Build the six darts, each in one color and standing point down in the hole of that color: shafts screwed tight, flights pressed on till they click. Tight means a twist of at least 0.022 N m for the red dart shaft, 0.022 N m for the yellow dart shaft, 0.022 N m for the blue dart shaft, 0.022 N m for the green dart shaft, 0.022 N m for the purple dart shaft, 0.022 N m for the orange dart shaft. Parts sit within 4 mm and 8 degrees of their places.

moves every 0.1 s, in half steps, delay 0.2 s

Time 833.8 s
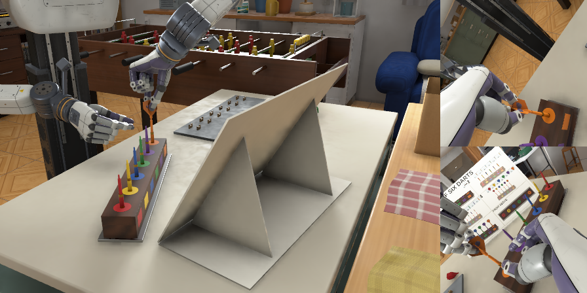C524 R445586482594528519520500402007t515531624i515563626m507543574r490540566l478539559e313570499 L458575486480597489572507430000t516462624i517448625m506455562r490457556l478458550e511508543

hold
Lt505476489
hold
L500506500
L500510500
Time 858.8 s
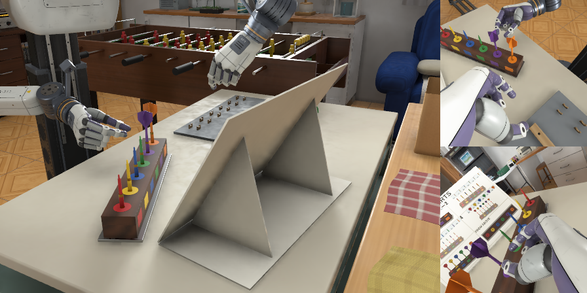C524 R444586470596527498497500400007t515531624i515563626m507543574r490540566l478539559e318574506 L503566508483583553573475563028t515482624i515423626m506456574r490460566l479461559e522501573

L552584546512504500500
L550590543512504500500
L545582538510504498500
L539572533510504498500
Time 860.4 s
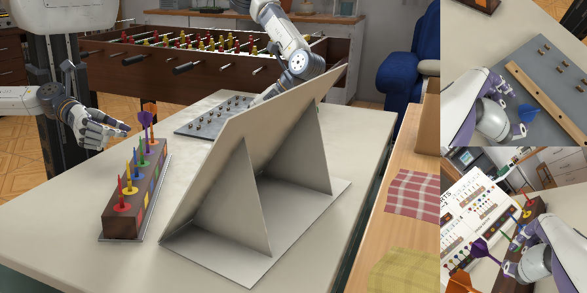C524 R444586470596527498497500400007t515531624i515563626m507543574r490540566l478539559e318574506 L524600531486571569577464552028t515482624i515423626m506456574r490460566l479461559e519518569

L497516515
L498508509
hold
hold
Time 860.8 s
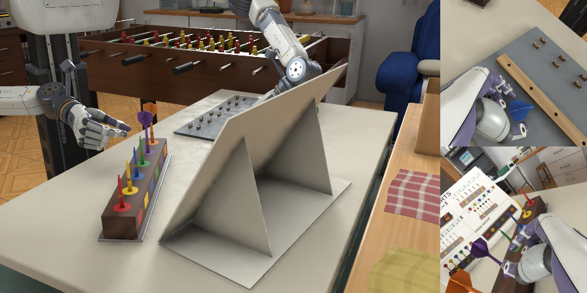C524 R444586470596527497497500400007t515531624i515563626m507543574r490540566l478539559e318574506 L524604535486571569578465552027t515482624i515424626m506456574r490460566l479461559e519520571

L501504504i500499500
hold
Lt500495500i500505500
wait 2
Lt500496500i500505500
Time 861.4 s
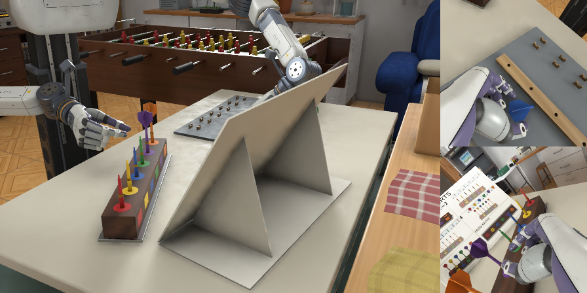C524 R444586470596527497497500400007t515531624i515563626m507543574r490540566l478539559e318574506 L523605535486571569578465553025t515481624i515426625m506456574r490460566l479461559e519520572

Lt500497500i500505500
Lt500497500i500505500
Lt500496500i500505500
Li500505500
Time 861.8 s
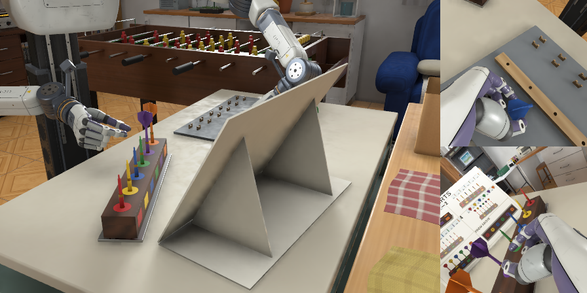C524 R444586470596527498497500400007t515531624i515563626m507543574r490540566l478539559e318574506 L524605536486571569578465552017t515476624i515432626m506456574r490460566l479461559e519520572

Lt500496500i500505500
Lt499496500i500506500
Lt499496500i500506500
Lt500496500i501506500
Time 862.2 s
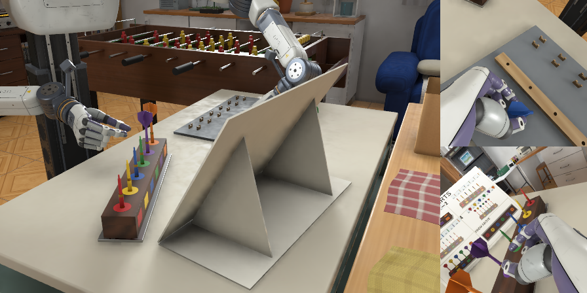C524 R444586470596527497497500400007t515531624i515563626m507543574r490540566l478539559e318574506 L524605536486571569578464552010t516472624i516438626m506456574r490460566l479461559e519520572

Lt500496500i501506500
Lt500496500i501506500
Lt500496500i501506499
Lt500499500i500503499
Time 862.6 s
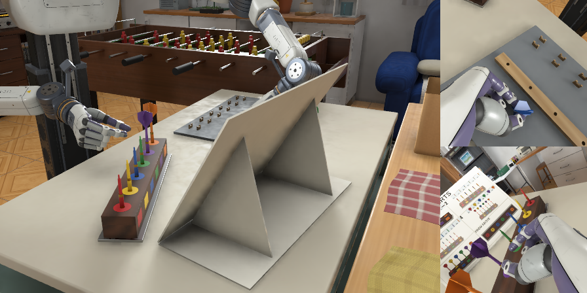C524 R444586470596527497497500400007t515531624i515563626m507543574r490540566l478539559e318574506 L524605535486571569578464552002t515467624i516445626m506456574r490460566l479461559e519520572

Lt501495499i501506498m500500499r500500499l500500499
Lt501492497i501507497m500500497r500500497l500500497
hold
L500496500t501491497i501508497m500500497r500500497
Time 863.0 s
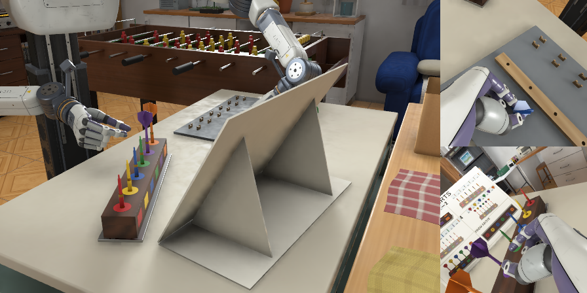C524 R444586470596527497497500400007t515531624i515563626m507543574r490540566l478539559e318574506 L524605535486571569578464552000t515467625i517447626m506456574r490460565l479461559e519520572

L500490500m500500497r500500497l501499498
L500480500m500500497l501499498
L500472500i502509497m500500497r500500497l501499498
L500468500m500500497r500500497l500500498e507476507
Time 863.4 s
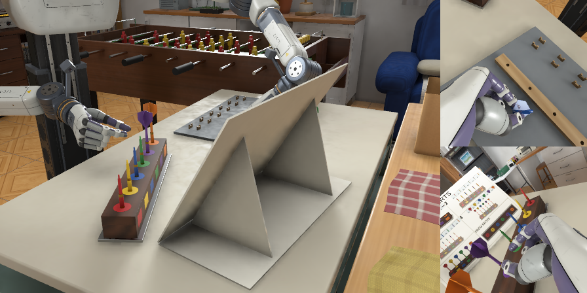C524 R444586470596527497497500400007t515531624i515563626m507543574r490540566l478539559e318574506 L524604535486571569578465552000t515465624i517448625m506456570r490460561l479460556e519520572

L500472500t501491498m500500497l500500498
L500484500i501509497m500500497r500499498l500500498
Lm500500497r500499498l500499498
L500498500t501493498i500507498m500499498
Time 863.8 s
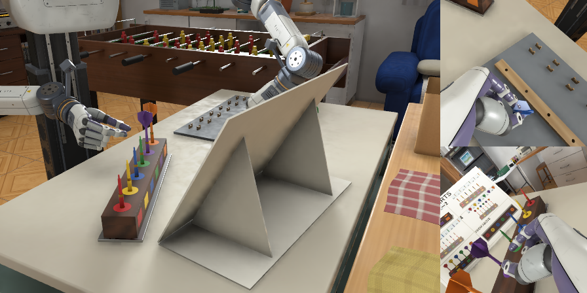C524 R444586470596527497497500400007t515531624i515563626m507543574r490540566l478539559e318574507 L523598535486571569578464552000t515465624i517448626m506456566r490460559l479460553e520515574

Lt501494498i501506498m500499500r499498499
Lt501492498i501508497r499498501l500500501
L497500496498504500500t502488496i502512495r500499500
L494500493498510500500t502487496r500499500l500499500
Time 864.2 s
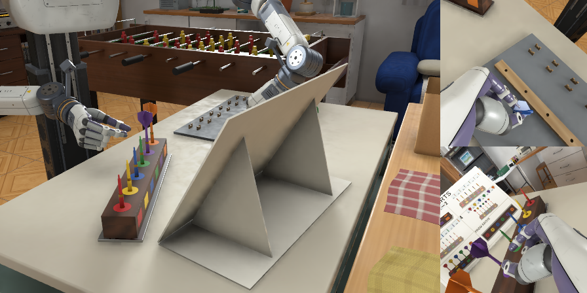C524 R444586470596527497497500400007t515531624i515563626m507543574r490540566l478539559e318574507 L524597536486571569578464552000t515466624i517448626m506455564r490458557l478459552e521515574

L489498488498518500500m500500499r500499499l500499499
L487496484496526501500r500499499
L481494479494534501500
L479492476494538501500
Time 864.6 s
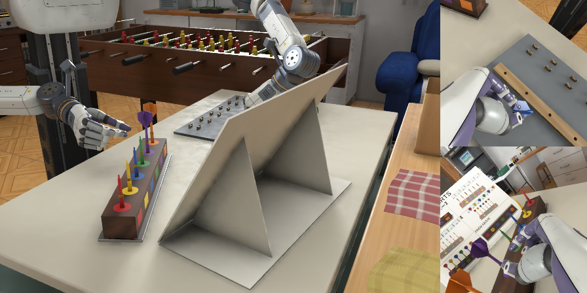C524 R444586470596527497497500400007t515531624i515563626m507543574r490540566l478539559e318574507 L522597534492572569582465545000t515465624i517448625m506455564r490457557l478458552e520515573

L479492476494538501500
L481492475494538501500
L479494478494538501500
L479492478494540501500
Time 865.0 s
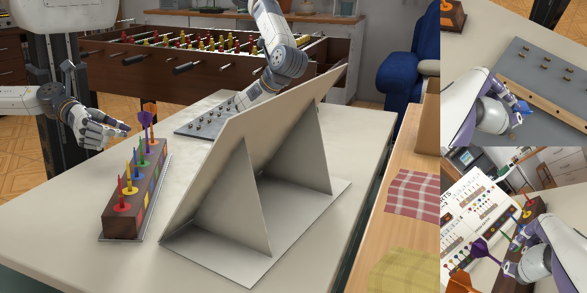C524 R444586470596527497497500400007t515531624i515563626m507543574r490540566l478539559e318574507 L519596529509575566592468524000t515465624i517448625m506455563r490457557l478458551e520514568

L479492478494540501500
L479492478494538501500
L479494478496538501500
L479494478494540501500
